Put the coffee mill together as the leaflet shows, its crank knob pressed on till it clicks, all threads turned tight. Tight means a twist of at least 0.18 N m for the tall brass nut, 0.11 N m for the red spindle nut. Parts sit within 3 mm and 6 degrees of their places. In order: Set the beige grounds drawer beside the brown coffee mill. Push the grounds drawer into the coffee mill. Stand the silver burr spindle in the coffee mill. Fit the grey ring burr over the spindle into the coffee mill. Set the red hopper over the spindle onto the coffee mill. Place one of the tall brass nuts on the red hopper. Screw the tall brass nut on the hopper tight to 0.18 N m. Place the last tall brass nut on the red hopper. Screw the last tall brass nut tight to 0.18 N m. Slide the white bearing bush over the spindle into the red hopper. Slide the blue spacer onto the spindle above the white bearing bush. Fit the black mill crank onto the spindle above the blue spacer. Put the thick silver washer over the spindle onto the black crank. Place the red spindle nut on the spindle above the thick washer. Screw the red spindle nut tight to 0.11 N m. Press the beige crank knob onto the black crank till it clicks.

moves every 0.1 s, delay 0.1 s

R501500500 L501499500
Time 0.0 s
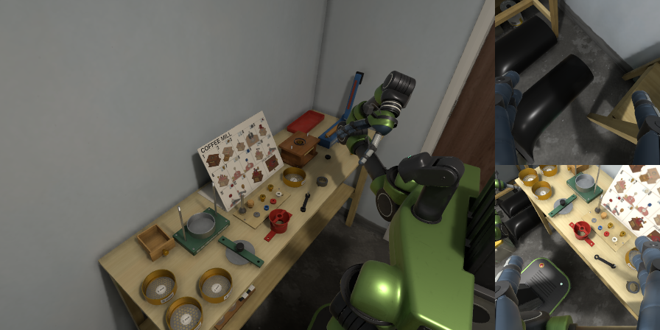C538 R584642454433573491479493597126t500425646i512574647m488574647e609672522 L432781298439579507499490600126t500575645i512426647m488426647e535770317

R501498500 L501498500
R501495500e499496500 L501495500e500495500
R501490499e499491500 L500490500e500490500
R502485499e499485500 L500484500e500484500
R502480499e499481500 L500479500e500479500
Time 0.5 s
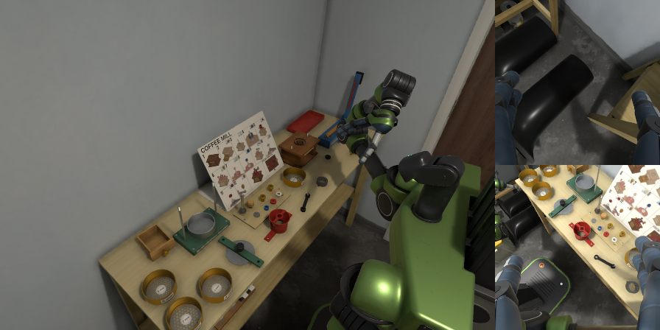C538 R584641454433573491479493597126t500425646i512574647m488574647e609670522 L432779298439579507499490600126t500575645i512426647m488426647e535768317

R502475500e499476500 L501474500e500476500
R501470500e498471499 L501469499e499474499
R501469500e498470499 L501468499e498474499
R501471499e498472499 L500471499e499474499
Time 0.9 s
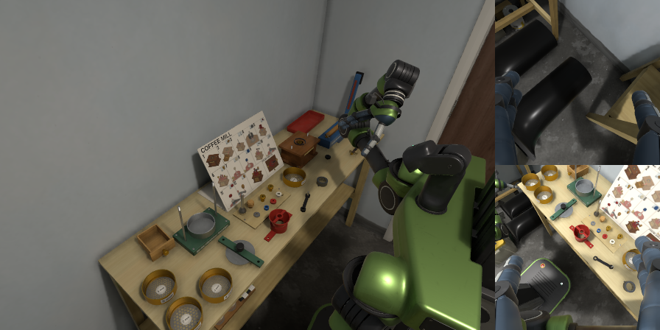C538 R584632454433573491479493597126t500425646i512574647m488574647e609662522 L432771298439579507499490600126t500575645i512426647m488426647e535760317

R501473499e499475500 L500474500e500474500
R501473499e499474500 L501473500e500474500
R501474500e499475500 L501474500e500474500
R501474500e499475500 L501473500e500474500
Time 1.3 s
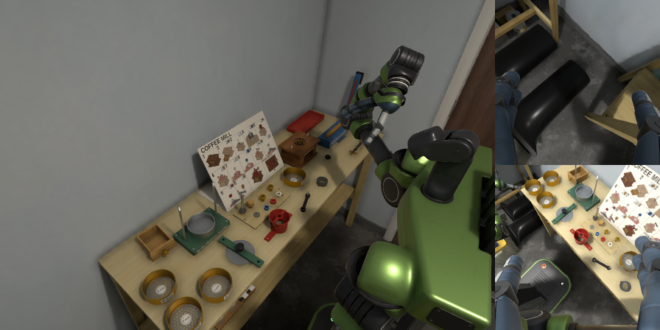C538 R584622454433573491479493597126t500425646i512574647m488574647e609652522 L432761298439579507499490600126t500575645i512426647m488426647e534751317

R501474500e499475500 L501473500e500474500
R502474499e499475500 L501474500e500474500
R502474499e499475500 L500474500e500474500
R502473499e499474500 L500473500e499474500
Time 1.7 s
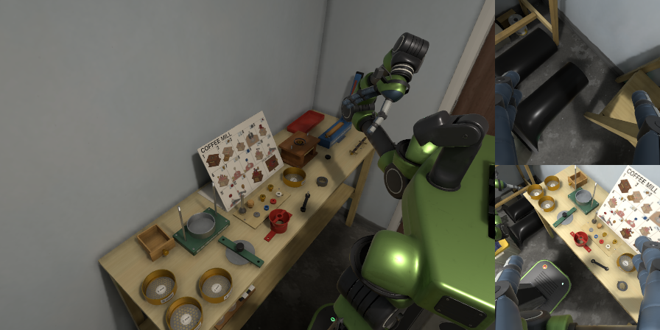C538 R584613454433573491479493597126t500425646i512574647m488574647e609643522 L432752298439579507499490600126t500575645i512426647m488426647e534742317

R501474500e498475500 L500473500e500474500
R501474500e498475500 L501473499e500474500
R501474500e498475500 L501473499e500474500
R501474499e499475500 L501473499e500474500
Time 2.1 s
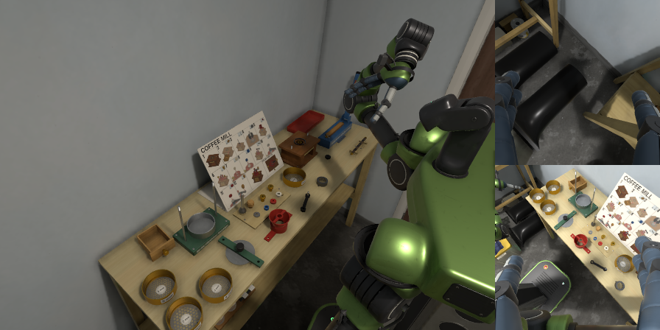C538 R584604454433573491479493597126t500425646i512574647m488574647e609634522 L431742298439579507499490600126t500575645i512426647m488426647e534733317

R502474499e499475500 L501474500e500474500
R502474499e499475500 L501474500e500474500
R501474500e499475500 L501474500e500474500
R501474500e498475500 L501474500e500474500
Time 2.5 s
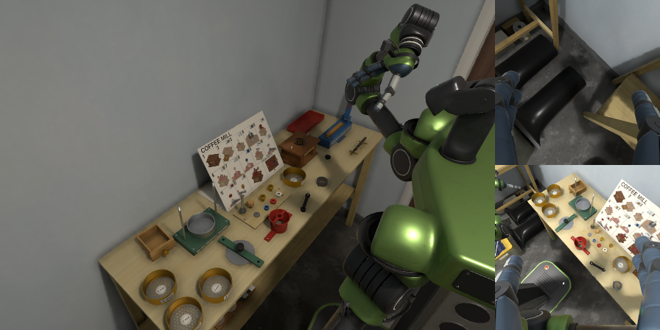C538 R584595454433573491479493597126t500425646i512574647m488574647e609624522 L432733298439579507499490600126t500575645i512426647m488426647e534723317

R501474500e498475500 L501473500e500474500
R501474499e499475500 L501474500e500474500
R502474499e499475500 L501474500e500474500
R502476499e499477500 L501476499e500474500
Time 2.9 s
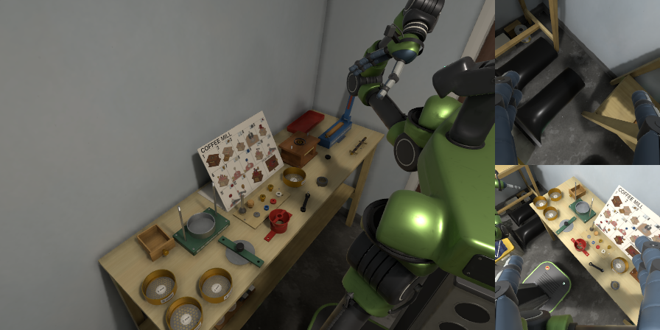C538 R584585454433573491479493597126t500425646i512574647m488574647e609615522 L432724298439579507499490600126t500575645i512426647m488426647e534714317

R502480500e498481501 L501480499e501475501
R501485500e498486500 L501485499e501481501
R501491500 L501490500e501488501
hold
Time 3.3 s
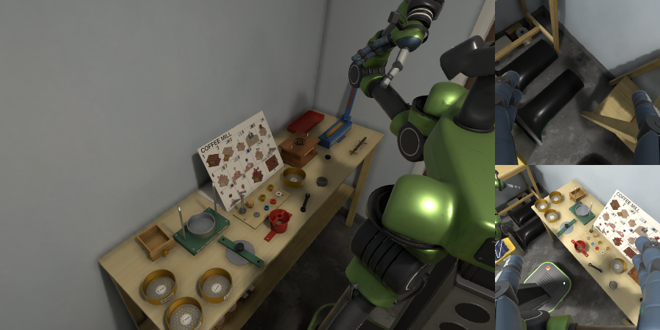C538 R584578454433573491479493597126t500425646i512574647m488574647e609608522 L432717298439579507499490600126t500575645i512426647m488426647e535706317

L500498500
hold
hold
hold
L500497511500502500500t500492500i500508500m500508500
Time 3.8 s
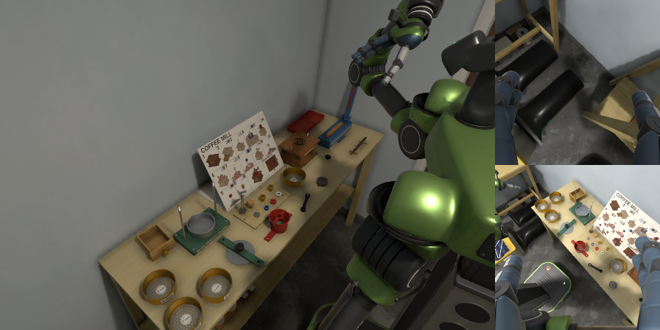C538 R584577454433573491479493597126t500425646i512574647m488574647e609607522 L431716298439579507499490600126t500575645i512426647m488426647e535704317

L498495524499504499500t500492502i500503501m500503501
L496493541498508498500t500486504i500511503m500511503
L494491552497510497500t500497499i500504499m500504499
L493491560497511497500i500502499m500502499
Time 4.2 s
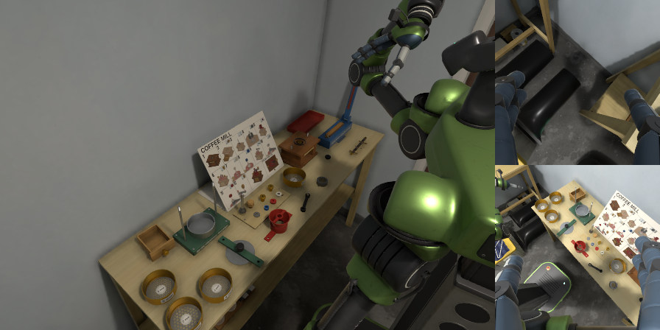C538 R584577454433573491479493597126t500425646i512574647m488574647e609607522 L430714307441580510505492600113t500564648i512434648m488434648e534705319

L493490563498512497500t500502497i500500498m500500498
L493492564498512497500t500496500i500503500m500503500
L493493564498512497500t500482503i500514502m500514502
L493495565498512497500t500496501i500502501m500502501
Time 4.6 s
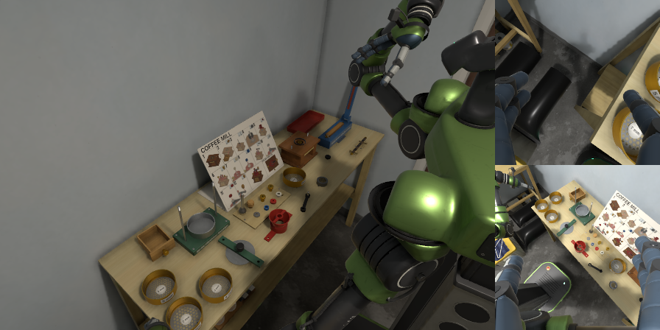C538 R584577454433573491479493597126t500425646i512574647m488574647e609607522 L428712330446583515519495598108t500563646i512437647m488437647e530704325

L493496565497513497500t500505499i500498499m500498499
L493498566497513497500
L492499565498513497500
L492500565498512497500t500502499
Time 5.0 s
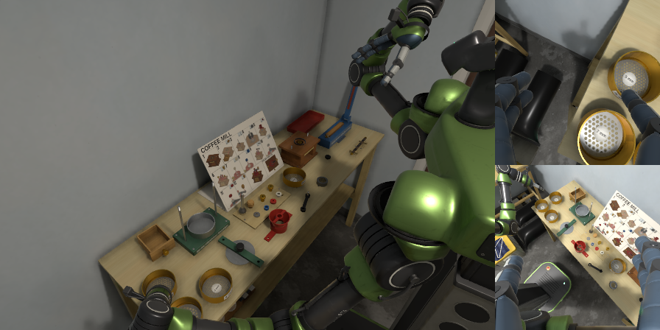C538 R584577454433573491479493597126t500425646i512574647m488574647e609607522 L425711354451585519534498594108t500563646i512438647m488438647e525702332

L492500565498512497500i500499500m500499500
L493502565498512497500
L493503565498512497500
L493505565497512497500
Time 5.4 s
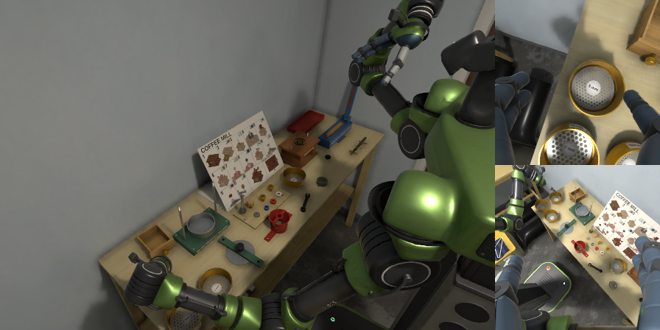C538 R584577455433573491479493597126t500425646i512574647m488574647e609607522 L423712377458588523547499588110t500564645i512437647m488437647e518698341

L493506565497512498500
L493508564497512498500
L493509563498512497500
L493510561498512497500
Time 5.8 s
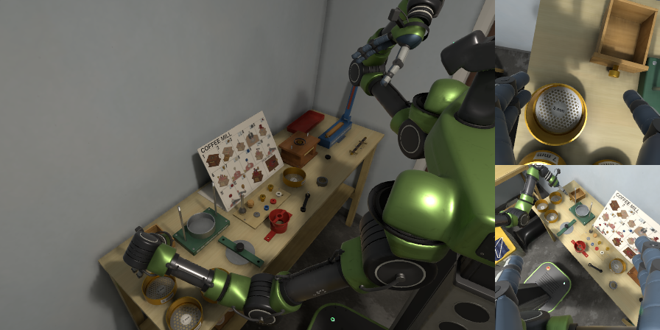C538 R584577455433573491479493597126t500425646i512574647m488574647e609607522 L420715401465590526560500580110t500564645i512437647m488437647e510692351

L493509557498511497500
L495507546499509498500
L497505533499506499500
L499502518
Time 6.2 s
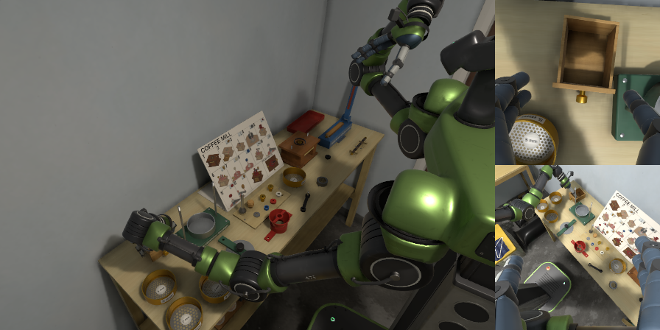C538 R584577455433573491479493597126t500425646i512574647m488574647e609607522 L418718420472592527569500572110t500564645i512437647m488437647e502682361

L500500507500502500500
hold
hold
hold
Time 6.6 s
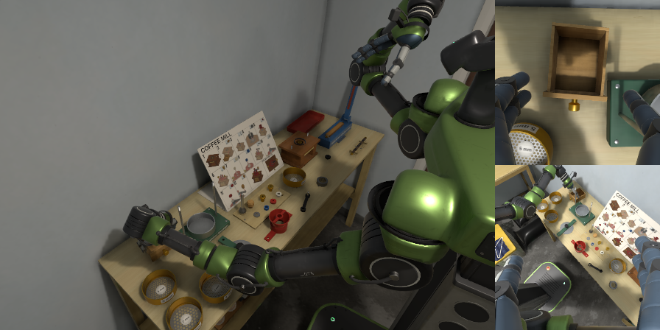C538 R584577455433573491479493597126t500425646i512574647m488574647e609607522 L418719423473592528571500570110t500564645i512437647m488437647e500679364

hold
hold
L501499498
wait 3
L498507501t500496500i500504500m500504500
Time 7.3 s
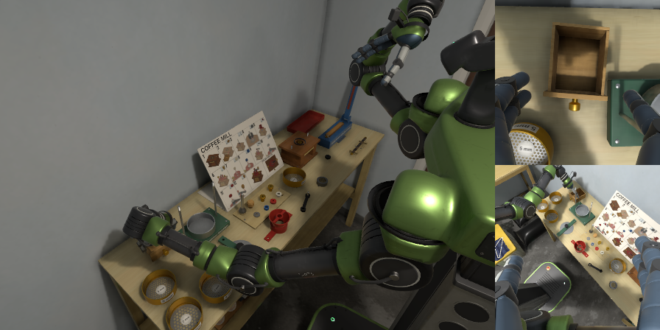C538 R584577455433573491479493597126t500425646i512574647m488574647e609607522 L418719423473592528571500570110t500564645i512437647m488437647e501679364

L494515505500499501500t500492501i500505501m500505501
L492524508t500497500i500503500m500503500
L491528508t500492501i500506501m500506501
L492526507t500501500i500500499m500500499
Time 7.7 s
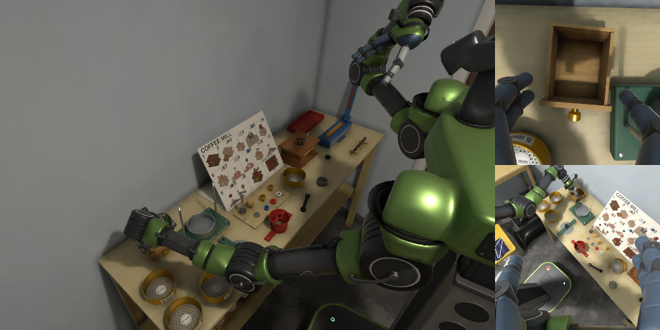C538 R584577455433573491479493597126t500425646i512574647m488574647e609607522 L416725425472592527571501571100t500559646i512441647m488441647e500677365

L494520505
L497512503
Li500499500m500499500
hold
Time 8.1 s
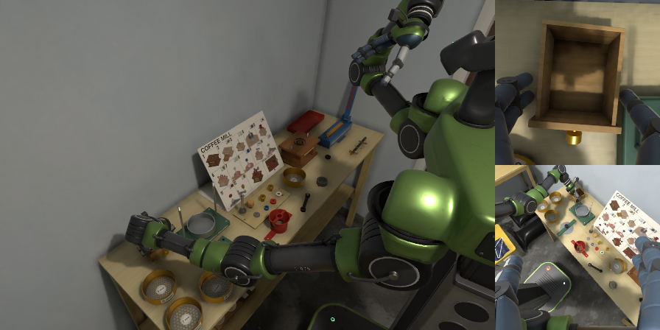C538 R584577455433573491479493597126t500425646i512574647m488574647e609607522 L413732427472592527571501571101t500559646i512441646m488441646e497673367

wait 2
Lt500493500i500509500m500509500
L500499500t500489500i500512500m500512500
Lt500489500i500511500m500511500
Lt500497500i500503500m500503500
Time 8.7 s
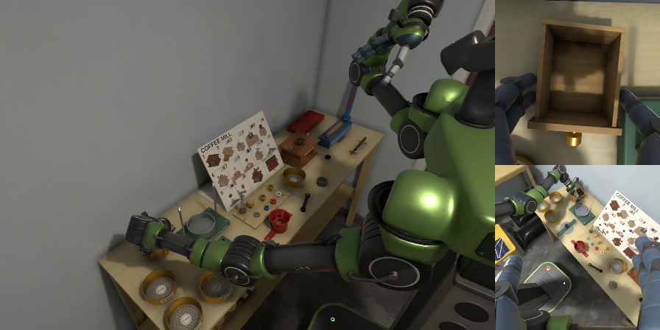C538 R584577455433573491479493597126t500425646i512574647m488574647e609607522 L413732427472592527570501571089t500554646i512448647m488448647e497672367

Lt500485499i500511500m500512500
Lt500472497i500522499m500522499
Lt500466495i500527498m500527498
Lt500470496i500525498m500525498
Li500526498m500526498
Lt500473496i500524498m500524498
Lt500475497i500522498m500522498
L501497498t500476498i500521499m500521499
L503488494501500500500t500478498i500520499m500520499
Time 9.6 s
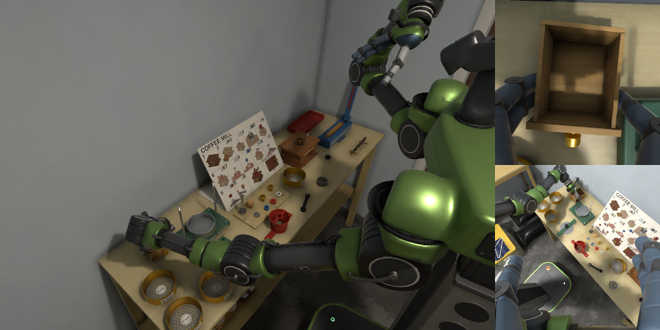C538 R584577455433573491479493597126t500425646i512574647m488574647e609607522 L413732428472592527570501571082t500549645i512450647m488450647e496672367

L505478488501500501500t500479498i500519499m500519499
L512470477502500503500
L520467466503500504500t500479499i500518499m500518499
L530470458504500505500t500480499
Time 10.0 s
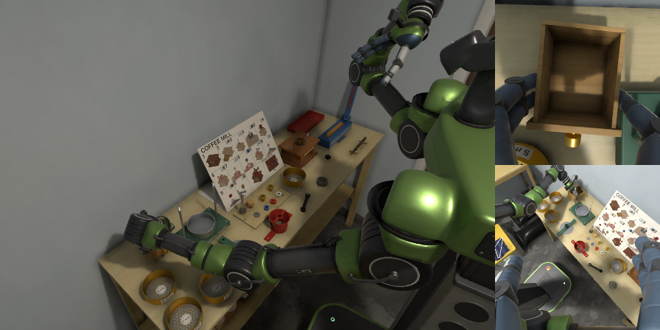C538 R584577455433573491479493597126t500425646i512574647m488574647e609607522 L414726424470591528570501571082t500550645i512451647m488451647e499677364

L538475455505500505500
L545480456505500505500i500517499
L549483458504499504500m500517499
L554486462503499503500
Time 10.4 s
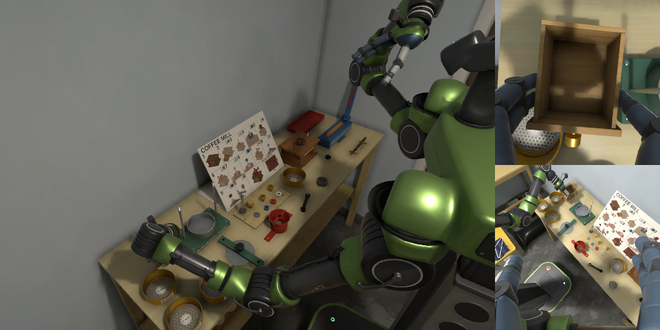C538 R584577454433573491479493597126t500425646i512574647m488574647e609607522 L426716409464587533570501571082t500550645i512451647m488451647e513693354

L558489467503498503500
L562491473502497502500
L565492479502496502500
L567493490501496501500
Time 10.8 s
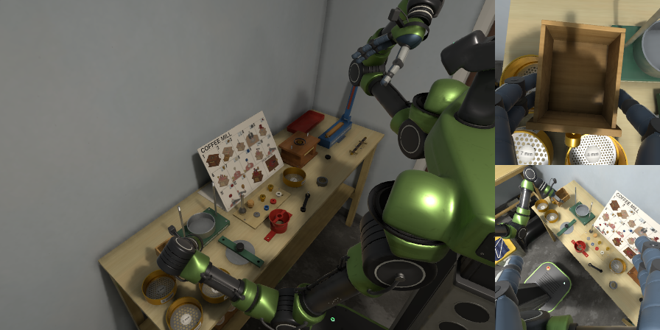C538 R584577455433573491479493597126t500425646i512574647m488574647e609607522 L445712397460584536568502573082t500550645i512450647m488450647e530704346

L566494503500495499500
L563495519499495497500
L558496531498495496500
L554496540498496496500
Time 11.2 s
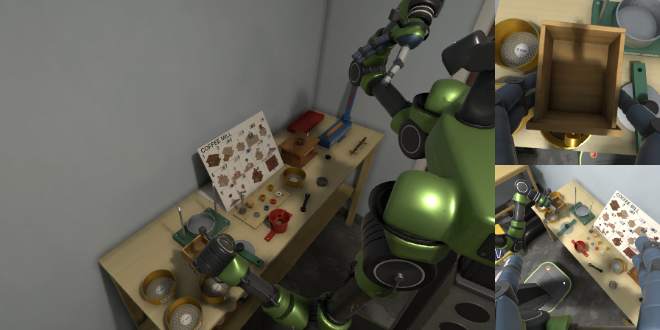C538 R584577454433573491479493597126t500425646i512574647m488574647e609607522 L468709397457584533564502577082t500550645i512450647m488450647e549711343

L551496544498496496500
L549496546498496495500
L547495547499496496500
L545493548500496496500
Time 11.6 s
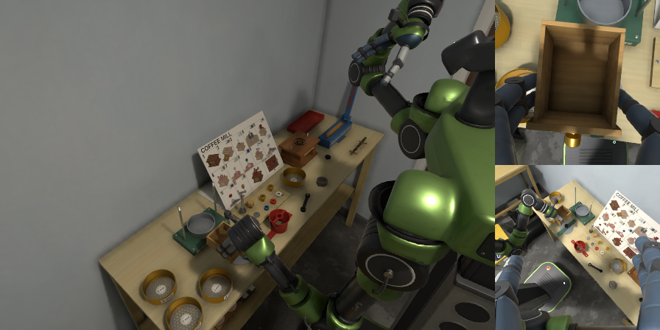C538 R584577455433573491479493597126t500425646i512574647m488574647e609607522 L487708412460587528559502581082t500550645i512450647m488450647e557712345

L543492549501496497500
L542491550502497498500
L541492550503497498500
L540493550503497498500
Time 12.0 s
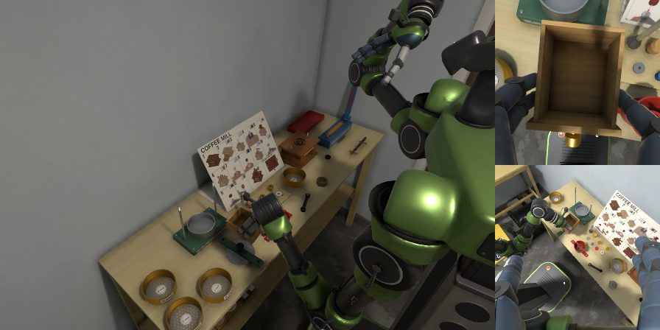C538 R584577455433573491479493597126t500425646i512574647m488574647e609607522 L503706429462589525555500584082t500550645i512450647m488450647e558711350

L539495550503497499500
L540498550503497499500
L540500551503497499500
L540502550504496499500
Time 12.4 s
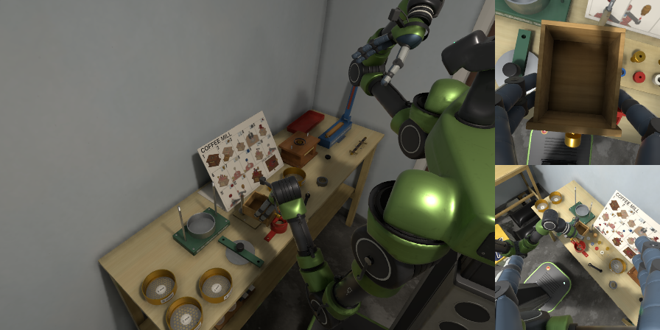C538 R584577455433573491479493597126t500425646i512574647m488574647e609607522 L517705447462589526551497586082t500550645i512450647m488450647e558710358

L539504550504496499500
L539507550503497499500
L539509550503497498500
L537511548503497499500
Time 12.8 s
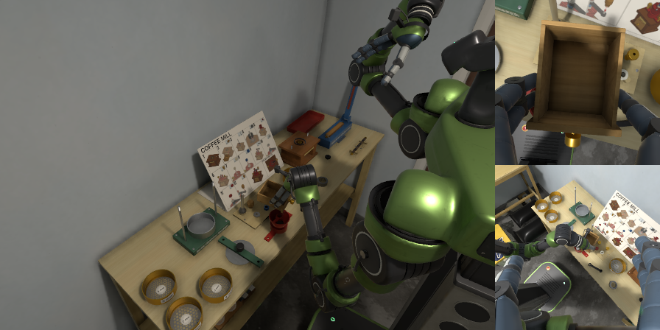C538 R584577455433573491479493597126t500425646i512574647m488574647e609607522 L531706466462588527547493588082t500550645i512450647m488450647e561708367

L534511544503497499500
L527510534503498499500
L520507524
L511504512
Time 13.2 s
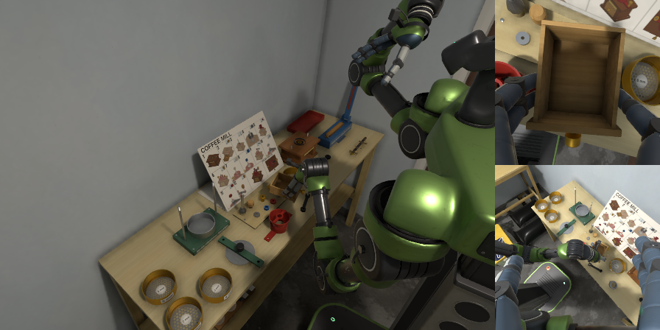C538 R584577455433573491479493597126t500425646i512574647m488574647e608607522 L543710482462588528543491590082t500550645i512450647m488450647e564705375

hold
L501499500
hold
hold
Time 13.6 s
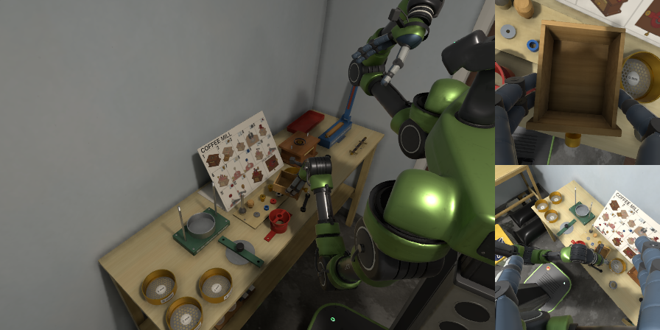C538 R584577455433573491479493597126t500425646i512574647m488574647e608607522 L546712485462588529543489590082t500550645i512450647m488450647e565704377

hold
B499494498
B498483493
B496471489
B495461485
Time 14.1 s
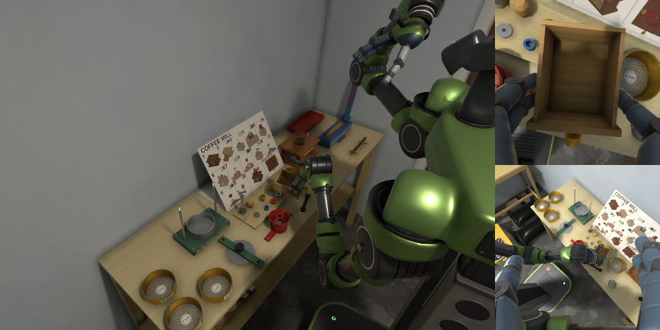C538 R585577456433574492479492598126t500425646i512574647m488574647e612607525 L548711488463588529544489589082t500550645i512450647m488450647e567704380

B493453482
B492449480
B492447480
B493447480
